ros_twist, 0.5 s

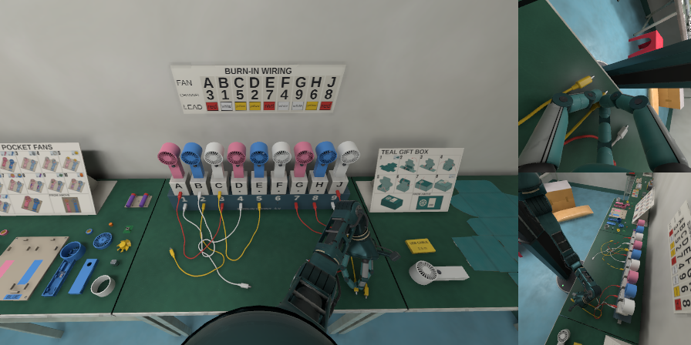R 319 -309 33, -73 12 -67, -19 91 37, 1, tips 0 -13 151, 0 0 144, -11 6 151. Base. Head 0 46. Camera 111 0 757, 70 0 -72, 0 -100 0

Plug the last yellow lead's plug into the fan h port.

twist: {linear: {x: 0.000, y: 0.000, z: 0.026}, angular: {x: 0.00, y: 0.00, z: 0.00}}
gripper: {position: 0.002}
thumb: {thumb_x: 0.000, thumb_y: 0.000, thumb_z: 0.000}
index: {index_x: 0.000, index_y: 0.000, index_z: 0.000}
middle: {middle_x: 0.000, middle_y: -0.003, middle_z: -0.001}
cmd_vel: {linear: {x: 0.000, y: 0.000}, angular: {z: 0.000}}
head: {pan: 0.00, tilt: 0.00}
